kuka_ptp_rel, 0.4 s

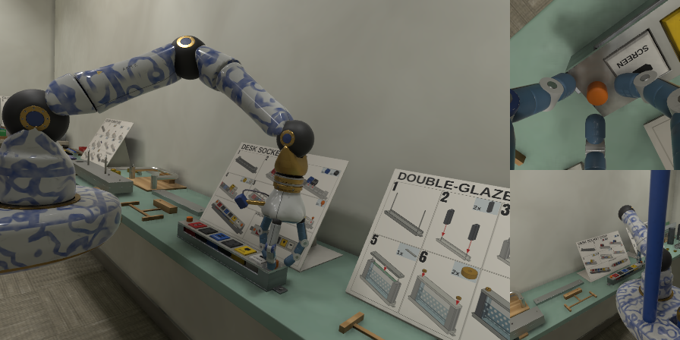R joints 2 56 -49 90 -133 -59 78, 486 -280 62, -3 2 -100, 80 60 -1, 36, tips 0 -26 147, 23 13 146, -22 13 146. Torso joints 542. Base. Camera 92 -790 338, 53 84 -15, 85 -52 10

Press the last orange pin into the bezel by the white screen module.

PTP_REL {A1 -2.51, A2 -4.52, A3 -3.14, A4 1.86, A5 -2.59, A6 -2.97, A7 0.80}
GRIP(37.4)
SET_thumb({thumb_x 0.0, thumb_y -1.5, thumb_z 0.0})
SET_index({index_x 0.9, index_y 0.5, index_z 0.0})
SET_middle({middle_x -2.3, middle_y 1.1, middle_z -0.6})
